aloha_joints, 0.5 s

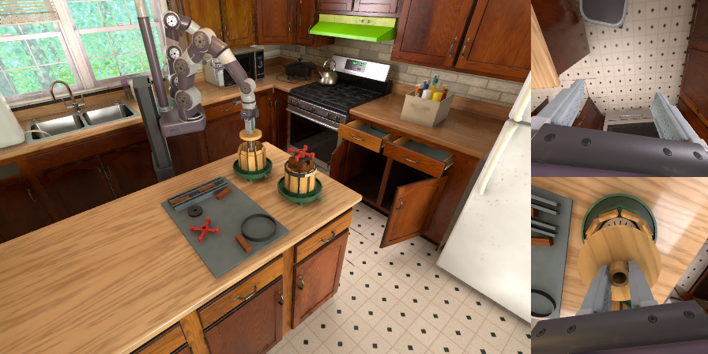R joints 39 8 26 109 0 37 7, 317 -395 1169, 0 0 -100, 72 69 0, 27. L joints 0 2 -8 134 1 51 -1, 320 187 1272, 0 -1 -100, 1 100 -1, 94. Torso joints 895. Base. Camera -99 -1649 1777, 30 77 -57, 92 -38 -3
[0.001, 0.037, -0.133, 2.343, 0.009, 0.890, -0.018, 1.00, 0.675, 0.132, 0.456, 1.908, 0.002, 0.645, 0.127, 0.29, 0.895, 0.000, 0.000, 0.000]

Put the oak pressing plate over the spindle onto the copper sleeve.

[0.001, 0.037, -0.133, 2.343, 0.009, 0.890, -0.018, 1.00, 0.676, 0.222, 0.531, 1.893, 0.002, 0.496, 0.127, 0.00, 0.895, 0.000, 0.000, 0.000]
